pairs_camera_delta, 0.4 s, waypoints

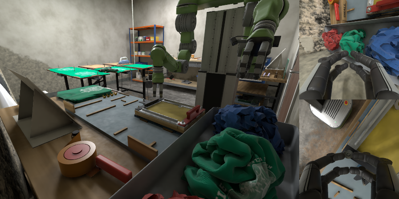R 49 -16 878, 1 94 34, -6 34 -94, 14, tips 18 -16 131, 18 14 130, -18 7 127, -18 -7 127. L 307 -82 447, -42 89 -20, 50 41 76, 3, tips 18 10 147, 18 -9 147, -18 -9 147, -18 9 147. Base. Camera 356, -1 -94 -33

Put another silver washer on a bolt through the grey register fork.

R: position x=+0 y=+3 z=+1 rotation rx=-0.1 ry=+0.0 rz=+0.0 grip=-14 thumb thumb_x=+0 thumb_y=+6 thumb_z=-3 index index_x=+0 index_y=-9 index_z=-5 middle middle_x=+0 middle_y=+0 middle_z=+0 ring ring_x=+0 ring_y=+0 ring_z=+0 | L: position x=+0 y=+0 z=+0 grip=+1 thumb thumb_x=+0 thumb_y=+0 thumb_z=-1 index index_x=+0 index_y=+0 index_z=+0 middle middle_x=+0 middle_y=+0 middle_z=+0 ring ring_x=+0 ring_y=+1 ring_z=+0 | base forward=+0 left=+0 turn_left=+0.0
